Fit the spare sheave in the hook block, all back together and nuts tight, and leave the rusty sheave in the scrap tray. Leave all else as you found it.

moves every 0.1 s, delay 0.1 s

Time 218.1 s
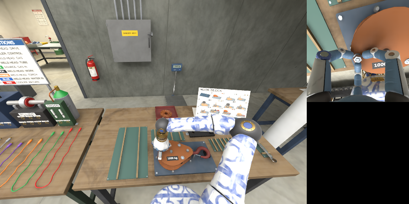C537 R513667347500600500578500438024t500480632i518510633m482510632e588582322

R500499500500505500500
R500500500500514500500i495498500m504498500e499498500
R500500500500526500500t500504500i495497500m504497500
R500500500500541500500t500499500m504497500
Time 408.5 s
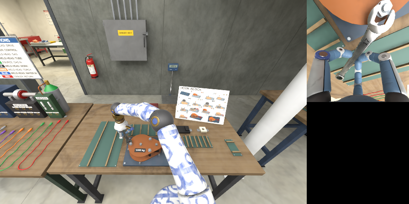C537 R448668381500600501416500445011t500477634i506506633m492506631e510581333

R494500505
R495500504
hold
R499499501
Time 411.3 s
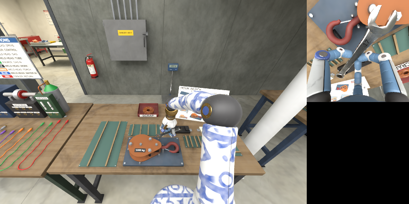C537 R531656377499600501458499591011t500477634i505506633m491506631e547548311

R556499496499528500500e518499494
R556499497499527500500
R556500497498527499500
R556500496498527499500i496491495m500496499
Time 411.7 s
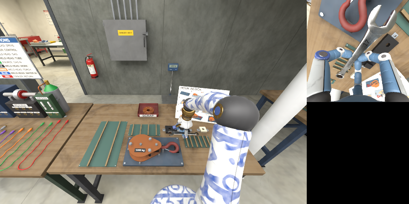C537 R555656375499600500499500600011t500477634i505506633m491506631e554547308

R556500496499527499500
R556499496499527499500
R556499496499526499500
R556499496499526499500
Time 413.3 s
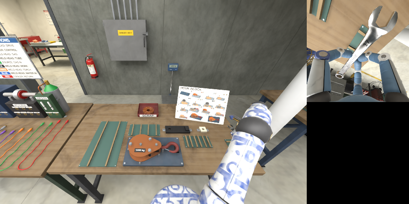C537 R648661368499600494600501503011t500477634i505506633m490506631e589576318

R506532500500502499500
R501531500
R500530500
R500527500
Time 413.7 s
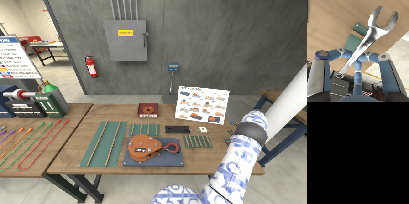C537 R650675368500600494600500499011t500477634i505506633m490506631e592585320

R500521500
R499514500
R499510500
R500507500
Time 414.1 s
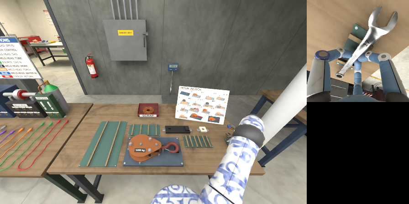C537 R650683368500600494600500500011t500477634i505506633m490506631e594590321

hold
hold
R500500500
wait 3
Rt500505497i498496498m500498500
Rt500500501i499500500m501500500
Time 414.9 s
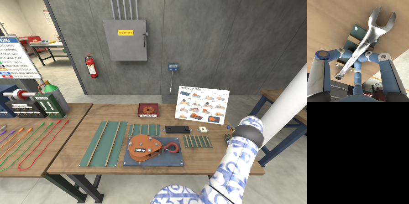C537 R650684368500600494600500500011t500477634i505506633m490506631e594591321

R500500500500501500500t500499500i501500500m499500500
Rt500499500i502500500m498501500
Rt500498499i503500499m497501500
Rt500497499i503501499m497501500
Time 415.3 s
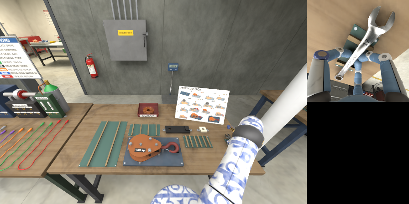C537 R650684368500600494600500499015t500475634i505507633m490507631e594591321

Rt500492500i513505499m490505500
Rt500495499i519507499m491505501
R500500500t500500499i519507500
Rt500504499i511504500m496502501
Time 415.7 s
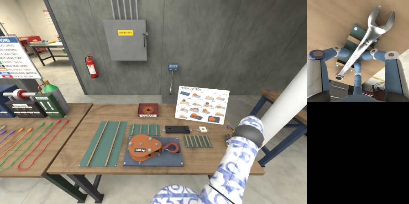C537 R650684368500600494600500499034t500469633i518512631m481511632e594591321

Rt500505499
Ri504501502
Rt500502500i503500503
hold
Ri503500503
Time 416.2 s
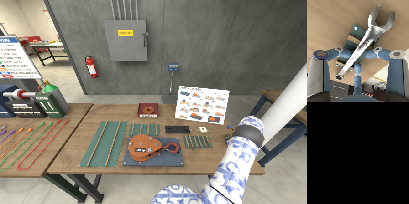C537 R650684368500600494600500499035t500474633i523513631m478512632e594590321

Ri503500503
Ri503500504
hold
Ri503500503
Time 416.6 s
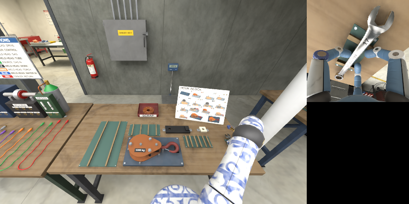C537 R651684368500600495600500499035t500474633i522513632m478512632e594590321

Ri503500503
R499500500i502500503
R499494500
R499485500500499500500
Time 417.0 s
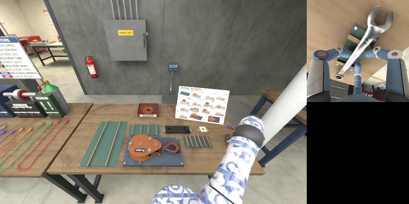C537 R650684368500600494600500499035t500474633i523513634m478512632e594590321

R500475500503499500500i500500499e500482491
R500471499504500500500i498500498e500478488
R501476499504500500500i498500497
R500485500
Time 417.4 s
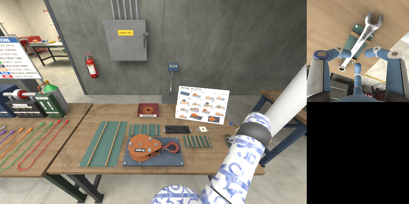C537 R650674368501600499600499499035t500475633i523513634m478512632e593583318

R500493500
hold
hold
hold
R499507500500501500500
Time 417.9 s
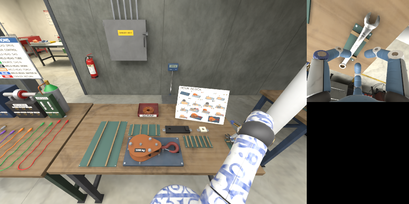C537 R650671368500600500600500500034t500475633i522513632m478512632e593580317

R499515500500502500500
R499521499500503500500
R499522499500503500500
R499519499
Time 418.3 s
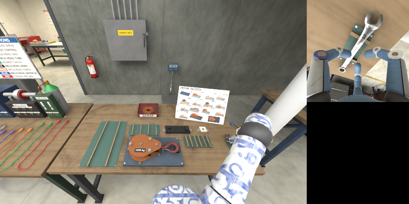C537 R650677367500600500600500497034t500475633i522513632m478512632e593582318

R499515500501501500500
R500511500
R500509500500500500500
R500506500
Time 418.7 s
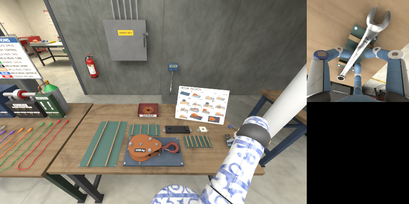C537 R650683367500600500600500495034t500475633i522513632m478512632e594585318

hold
Ri500500501
hold
Rt500503500i499499501m502499500
Rt500505500i496498501m504498500
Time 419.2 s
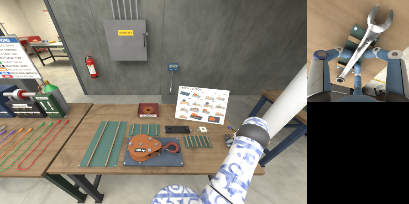C537 R650685367500600500600500495034t500475633i521512632m478512632e594586319

Rt500505500m504498500
Rt500499500i496497500m504498500
Ri496497500m504497500
Ri496497500m499500500
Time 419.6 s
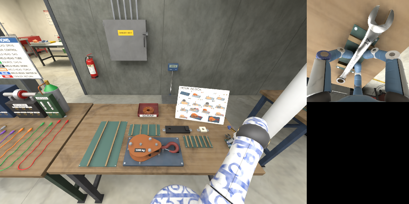C537 R650685367500600500600500495026t500478633i518511633m482511633e594586319

Ri495497500m499501500
Ri495497500m498501500
Rt500502500i499499499m501499500
Rt500504498i497498497m504497498
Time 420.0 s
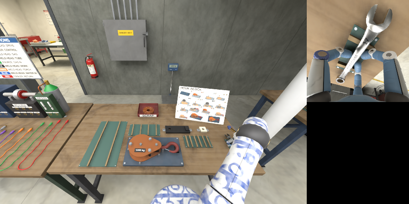C537 R650685367500600500600500495024t500476633i513508633m482510633e594586319

Rt500505497i497498496m505497497
Rt500505498i496497497m505497498
Rm503498499
hold
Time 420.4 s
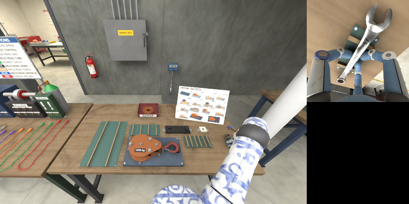C537 R650685367500600500600500495018t500478632i511508631m486509631e594586319

hold
R500493500t500505498i498496498m502498499
R500487500t500506497i496495497m503497498
R500481500
R500478499t500507496i496494497m504496497
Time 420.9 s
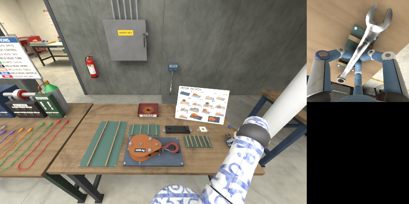C537 R650682367500600500600500495017t500478633i511508631m487509631e594585318

R500476499m503496498
R499477500
R499476500
R500477500
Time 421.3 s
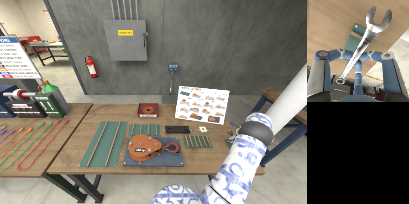C537 R650673367500600500600500495016t500479633i510507631m488508631e592580317

R500476500
R498477500i497493498
R487481499500498500500
R473487499500496500500
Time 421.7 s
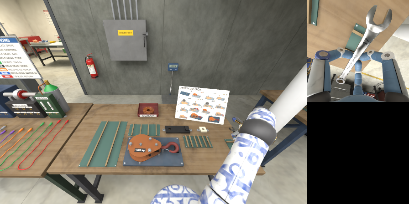C537 R649663367500600500600500495016t500479633i510507632m488508631e591576316

R458492499500494500500
R448496499499492501500t500508496i497493496m501497499
R443498499499491501500
R442498499500491500500
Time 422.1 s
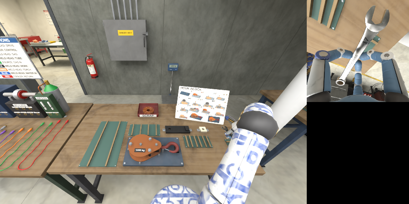C537 R633659367500600500600500504016t500478633i510507633m488508631e581563313

R442498498500492500500
R442498497499492501500
R442499495499491501500
R442499493499491501500
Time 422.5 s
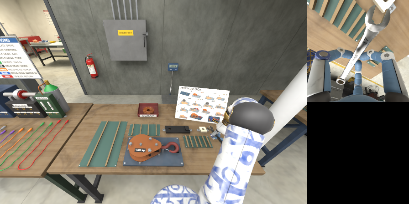C537 R609659366501600501599499516016t500479633i510507632m488508631e568553310

R443499491499492501500
R444499489499492501500t500508495m500497499
R445499486500492500500
R445499483500492500500
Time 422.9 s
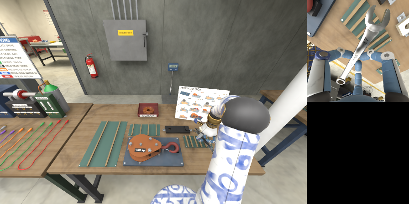C537 R584659363500600500596500529016t500479633i510507632m488508631e557545304

R446499480499492501500
R447500479499492501500
R448500476499492501500
R448500473500492501500
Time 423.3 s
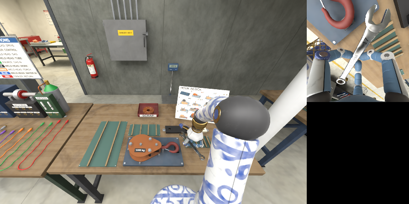C537 R561659355501600500592499540016t500479633i510507632m488508631e547540296

R450500472500493501500
R451500471499493501500
R450500471499493500500
R451500471499493500500
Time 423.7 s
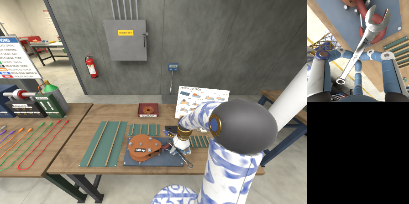C537 R538659343500600501586499550016t500479633i510507632m488508631e540536287

R452500472499492501500
R453500473499493501500m500496500
R459501477499494501500
R467500481499495501500
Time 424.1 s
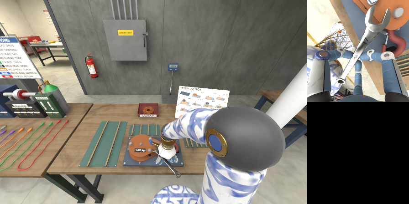C537 R518659331501600500580499559016t500479633i510507632m488508631e535534281

R477500487500497501500
R486500493500498501500
R493500497
hold
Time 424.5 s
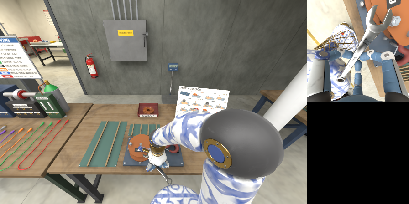C537 R507660325501600501577499564016t500479633i510507632m487508632e533534279

R500499500
hold
R501499501
R505501503
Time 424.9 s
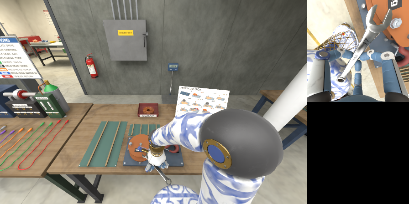C537 R506660324500600500577500564016t500479633i510507632m487508632e533534279

R511503505499501501500
R517504508
R522505510500501500500
R523507511500501500500
